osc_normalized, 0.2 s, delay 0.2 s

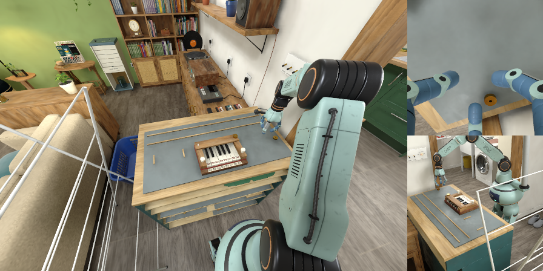R 486 -299 116, -1 1 -100, 58 -81 -1, 43, tips 0 -30 146, 26 15 146, -26 15 147. Base. Head -14 49. Camera 44 191 687, 64 -16 -75, -25 -97 0

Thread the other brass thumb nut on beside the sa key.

[-0.012, -0.112, 0.002, 0.002, -0.003, 0.490, 0.38, 0.000, 0.000, 0.000, 0.000, 0.000, 0.000, 0.000, 0.000, 0.000, 0.000, 0.000, 0.000, 0.000, 0.000]
